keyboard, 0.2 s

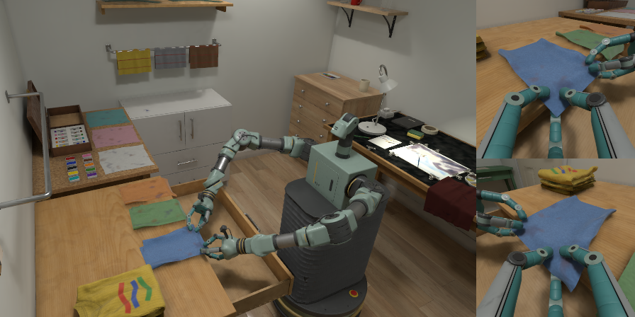R -140 1013 1124, -28 40 -88, -76 46 45, 15, tips 0 -13 146, 13 8 147, -15 9 146. L -83 1012 1012, -88 39 27, 7 -46 88, 19, tips 0 15 146, 16 -9 146, -16 -9 146. Base. Camera 1822, 2 50 86, 100 -4 0

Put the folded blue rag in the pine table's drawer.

R> x8 thumb 0 3 0 index -2 -2 0 middle 2 -2 0 L> d1 r1 x8 thumb 0 -3 0 index -2 1 0 middle 2 1 0
